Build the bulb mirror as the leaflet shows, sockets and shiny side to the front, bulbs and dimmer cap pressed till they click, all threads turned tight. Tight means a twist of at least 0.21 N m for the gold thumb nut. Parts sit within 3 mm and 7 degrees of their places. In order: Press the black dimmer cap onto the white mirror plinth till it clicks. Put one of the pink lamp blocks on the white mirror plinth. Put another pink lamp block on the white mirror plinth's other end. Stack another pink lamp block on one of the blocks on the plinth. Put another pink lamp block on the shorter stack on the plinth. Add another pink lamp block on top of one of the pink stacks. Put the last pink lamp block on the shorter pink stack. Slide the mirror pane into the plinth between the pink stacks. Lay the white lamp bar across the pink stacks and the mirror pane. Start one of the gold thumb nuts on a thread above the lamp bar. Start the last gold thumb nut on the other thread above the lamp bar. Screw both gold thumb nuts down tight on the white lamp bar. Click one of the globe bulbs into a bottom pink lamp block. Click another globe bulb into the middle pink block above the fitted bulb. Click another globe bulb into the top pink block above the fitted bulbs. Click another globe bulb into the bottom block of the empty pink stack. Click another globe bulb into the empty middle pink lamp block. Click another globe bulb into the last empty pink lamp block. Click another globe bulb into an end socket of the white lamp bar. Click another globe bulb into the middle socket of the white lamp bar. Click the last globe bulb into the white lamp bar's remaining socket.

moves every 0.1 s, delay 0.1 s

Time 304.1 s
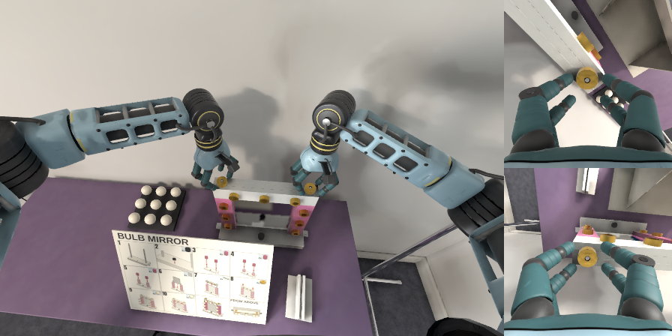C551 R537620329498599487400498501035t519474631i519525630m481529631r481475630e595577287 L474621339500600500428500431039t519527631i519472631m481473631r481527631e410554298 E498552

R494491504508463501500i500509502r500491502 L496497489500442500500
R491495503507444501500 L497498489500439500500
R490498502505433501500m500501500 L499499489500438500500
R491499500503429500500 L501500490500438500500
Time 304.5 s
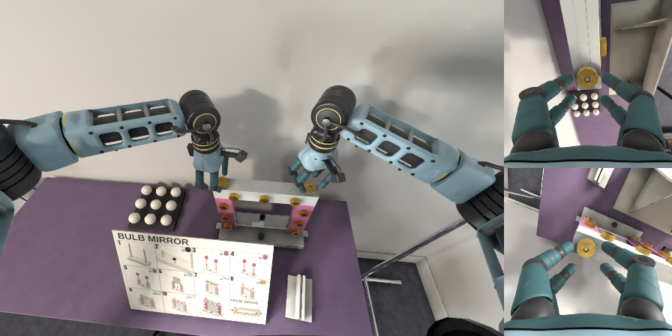C551 R536616331501600496404500473037t519473631i519526631m481527631r481474631e596573288 L473620337500600500478500402039t519527631i519472631m481473631r481527631e408555297 E498552

R493499496501428500500 L503500490500439500500
R495500491500428500500 L505500490500439500500
R497500488500428500500 L506499491500439500500
R499499487500429500500 L508499492500439500500
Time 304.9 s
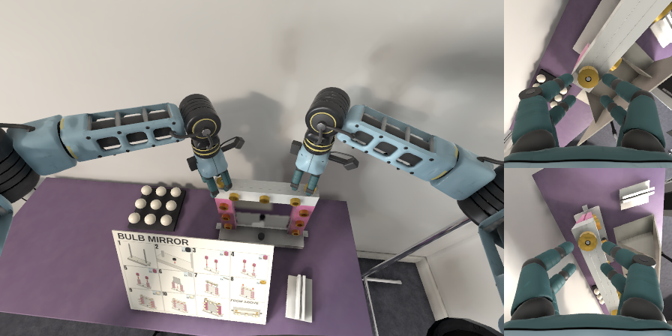C551 R533616331501600500466501406038t519473631i519527631m481527631r481473631e596571289 L474620333500600500557500418039t519527631i519472631m481473631r481527631e407556296 E498552

R502499488500429500500 L509499494500439500500
R505500488500428500500 L509500496500438500500e506500503
R507500490500428500500 L509500498500438500500
R508500491500428500500 L509500499500438500500
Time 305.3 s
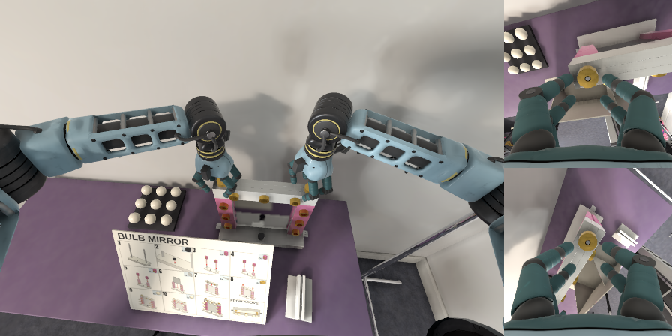C551 R533616327500600501549501413038t519473631i519527631m481527631r481473631e599569288 L477620331500600500597500478039t519527631i519472631m481473631r481527631e408557297 E498552

R509499493500428500500 L509499501500439500500
R511499495500428500500 L508499503500439500500
R511499498500428500500 L508500505500439500500
R511499501500429500500 L507500506500439500500
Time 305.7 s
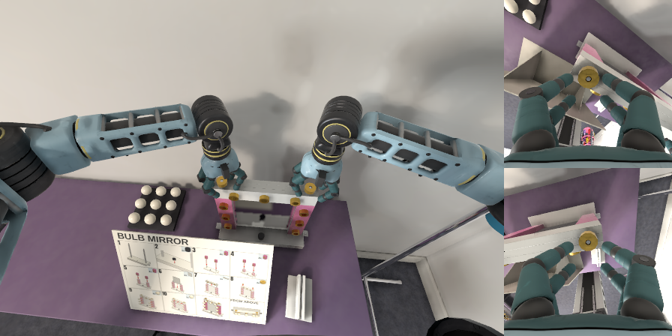C551 R536616324499600501598501481038t519473631i519527631m481527631r481473631e602567285 L480620332500600500587500549039t519527631i519472631m481473631r481527631e411557298 E498552

R510499503500429500500 L505500507501438500500
R509500505500428500500 L503499507501439500500
R507500507500428500500 L501499508500439500500
R506500508500428500500 L500500508500439500500
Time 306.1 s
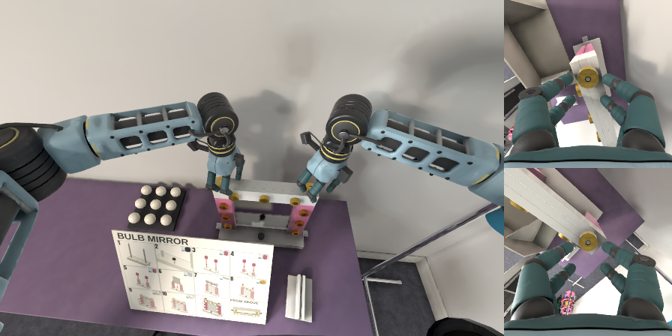C551 R540615325499600500579501562038t519473631i519527631m481527631r481473631e605565283 L482620334500600500531500595039t519527631i519472631m481473631r481527631e414558299 E498552

R504499509500428500500e497492505 L498500509500438500500
R501500510500428500500 L496501508500438500500
R499501510501428500500 L494501507500439500500
R497503509501435500500 L494502505500445500500
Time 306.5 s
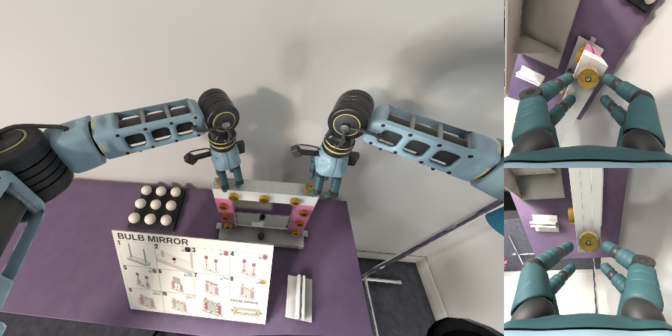C551 R542616328499600499515501599038t519473631i519527631m481527631r481473631e604563284 L482620337500600500467500595039t519527631i519472631m481473631r481527631e415559300 E498552

R497502505500457500500 L495501503500463500500
R498501502500479500500
hold
hold
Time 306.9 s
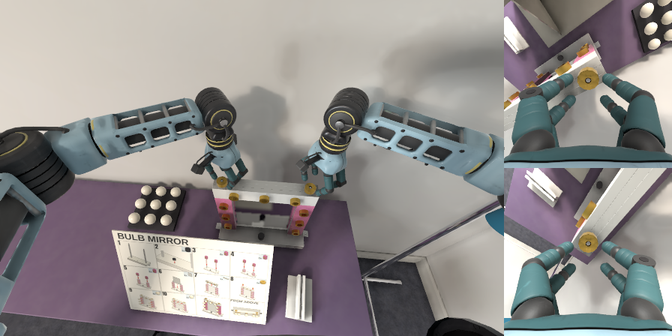C551 R541617331500600498448501585038t519473631i519527631m481527631r481473631e603562286 L480621339500600499420500560039t519527631i519472631m481473631r481527631e415561299 E498552

hold
R498505500500491500500 L500499499500499500500
R497509502500482500500
R497510502501479500500
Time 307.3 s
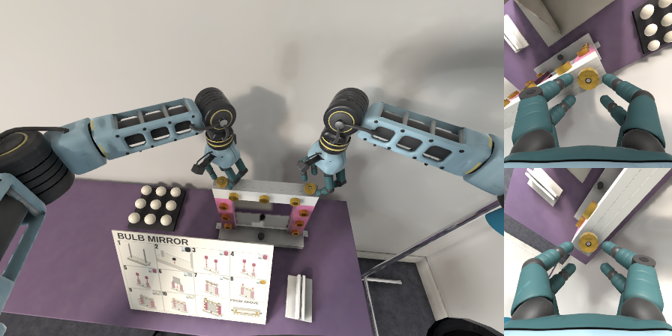C551 R541617332499600499445501583038t519473631i519527631m481527631r481473631e603563286 L480621339500600499419500559039t519527631i519472631m481473631r481527631e415561299 E498552

R498507501501482500500 L500500499501499500500
hold
R499501499500495500500
L500499498500500500500
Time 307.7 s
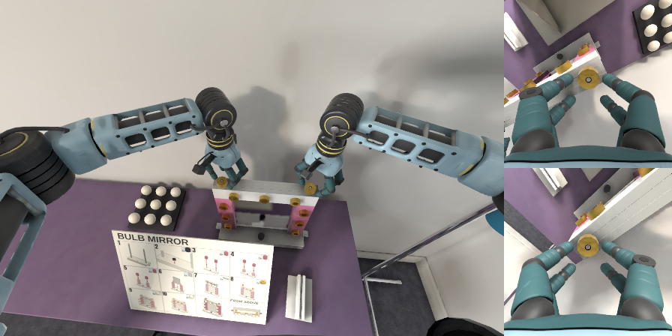C551 R541620332500600499428500570038t519473631i519527631m481527631r481473631e602563286 L480621339500600500419500558039t519527631i519472631m481473631r481527631e415561299 E498552

hold
hold
R500499498500504500500t500506500i500494500m500494500r500505500 L500500499500504500500t500495500i500505500m500506500r500494500
R500499497500510500500t500512500i500488500m500488500r500511500 L500500498500510500500t500489500i500511500m500512500r500488500
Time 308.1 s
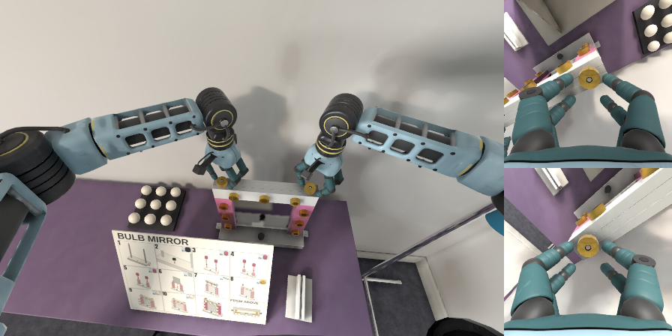C551 R541620333500600499427501569038t519473631i519527631m481527631r481473631e602564287 L481621339500600500419500558039t519527631i519472631m481473631r481527631e415561299 E498552

R502499496500521500500r500511500 L502500496500521500500t500489501i500511501
R503500494500534499500t500503499i500494498m500493498r500506499 L503500494500534500500t500501500i500504500m500505500r500494500
R503500492500548499500t500509496i500485494m500488495r500512495 L505500491500550499500t500497499i500503499m500503499r500496499
R503500490500559499500t500515493i500476489m500481490r500519491 L505500490500563499500t500490496i500513495m500512495r500488495
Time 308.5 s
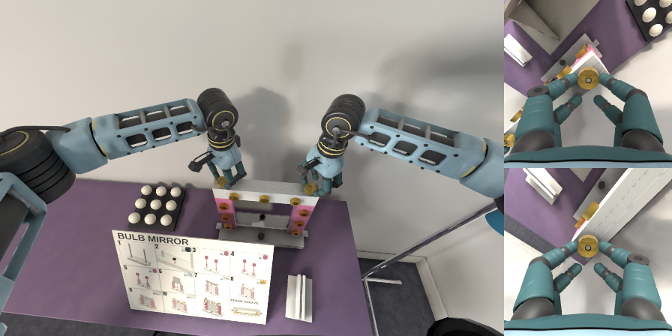C551 R541620331500600499449501586025t519480631i519521631m481516630r481483630e603564286 L481621338500600500438500579026t519522631i519480631m481483631r481517631e416560300 E498552

R502499489500565499500i500476489m500482491r500518491 L503500488500570499500t500483494i500521491m500521490r500479490
R500499488500567499500t500517494i500473489m500486494r500514494 L501499487500573499500t499482493i500524489m500521489r500479489
R498499488499568499500 L498499487500573499500t499482493i500525489m500514493
R496499489499568499500i500474489 L496499487500573500500r500487493e493493498
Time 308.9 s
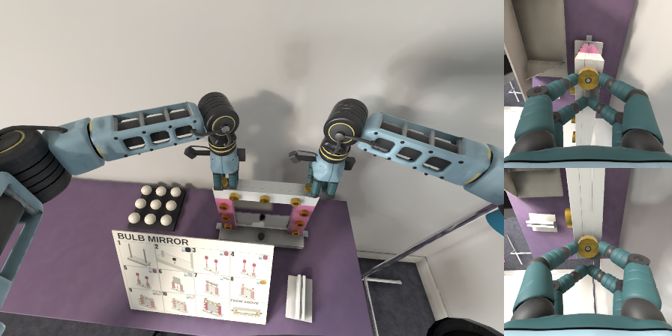C551 R542620328500600499523501597022t518481630i519519631m481505626r481494626e604565284 L482621335501600499516500599022t519519630i519481631m481494626r481505627e415560299 E498552

R494499490499568499500 L494499488500573500500
R492499491500568499500 L492499490500574499500
R491499492500568499500 L491499492500574499500
R490499494500569499500 L489499494500574499500
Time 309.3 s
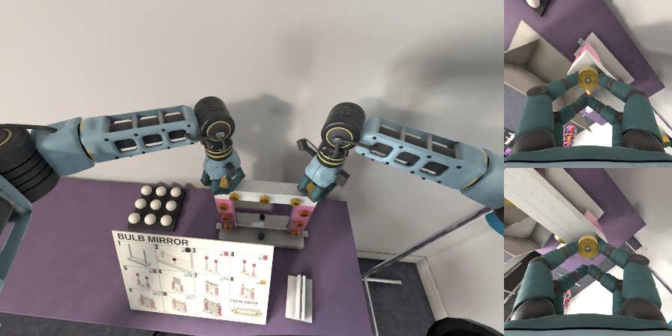C551 R539620325500600498587501550022t518481630i519519631m481505626r481494627e604567283 L480621331500600499586500550022t518519630i519481631m481494627r481505627e412558298 E498552

R489499496500569499500 L489499497500574499500
R489499499500568499500e493504506 L489499499500574499500
R490499501500568499500 L489499502500574499500
R490499503500568499500 L490499503500570499500
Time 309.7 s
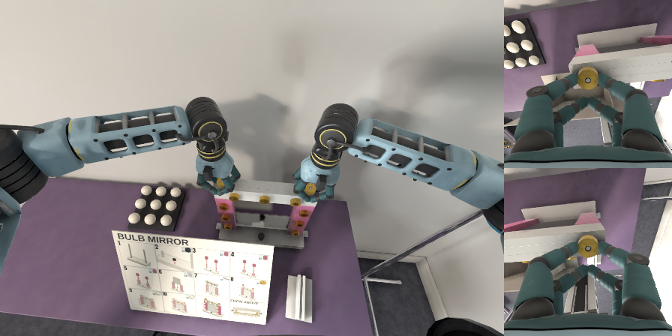C551 R536620325500600498595500470022t518481630i519519631m481505626r481494627e602569285 L476621331500600499594500465022t518519630i519481631m481494627r481505627e409557297 E498552

R491499505500568499500 L494499503500549499500
R493499506500568500500 L497499501500526499500
R495499507500568499500
R496499508500568499500
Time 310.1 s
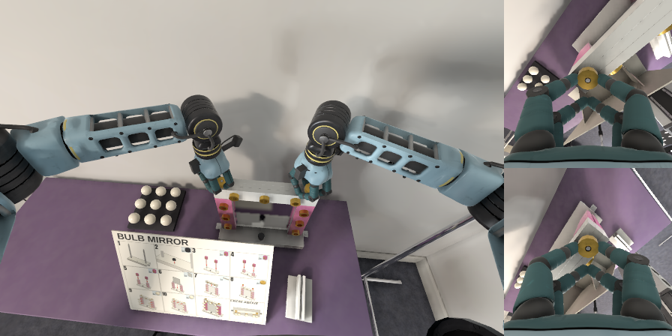C551 R533620327499600498544499410022t518482630i519519631m481505626r481494627e598571287 L474621332500600499562499422022t518519630i519481631m481494627r481505627e407556296 E498552

R498500509500568499500
R500500509500568499500
R503499508500569499500
R505499508500569499500
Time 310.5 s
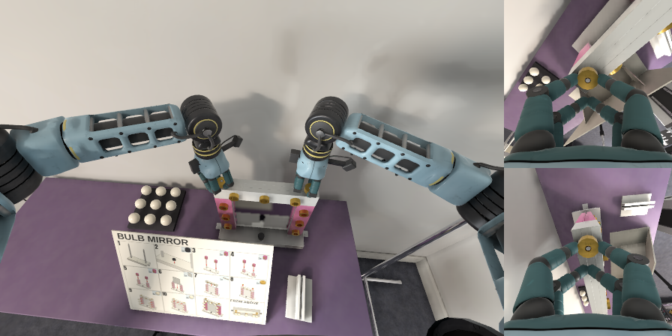C551 R533620331499600499464498407022t518482630i519519631m481505626r481494627e596574288 L474621333500600499562499421022t518519630i519481631m481494627r481505627e407556296 E498552

R506499506500568499500
R507499505500564499500
R505499503500545499500
R503499501500524500500
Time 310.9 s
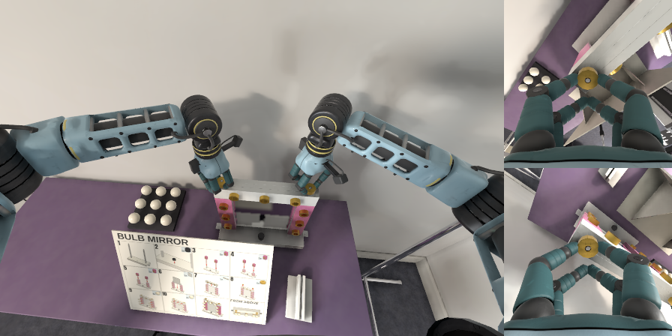C551 R535621333499600499409499460022t518481630i519519631m481505626r481494627e596576287 L474621333500600499562499421022t518519630i519481631m481494627r481505627e407556296 E498552

hold
Lt500483494i499526488
R499499499i500473487
Lt500480491i499531484m500517490r500483490
Lt500473486i499540474m500526481r500474481
L499499498500502500500
L499499499500506500500t500472486i499541474m500527481r500473481
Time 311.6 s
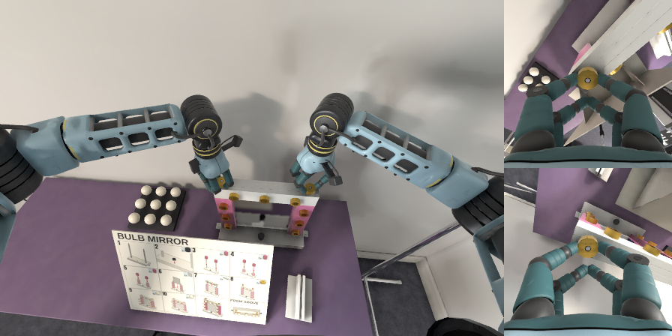C551 R536621333499600499404499472022t518481630i519519631m481505626r481494627e596576287 L474621333500600499562499421021t519518630i519481631m481495626r481505626e407556296 E498552

L499499499500511500500i499541474
L498499500500515499500
L498499501500518499500
L498499501500521499500
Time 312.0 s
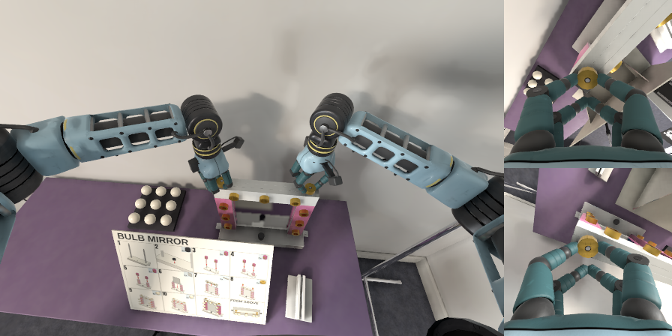C551 R536621333499600499404499472022t518481630i519519631m481505626r481494627e596576287 L474621333499600499554500416021t519518630i519481631m481495626r481505626e407556297 E498552

L498499501500521500500t500473487i499540475m500526482r500474482
L499499501499515500500
hold
hold
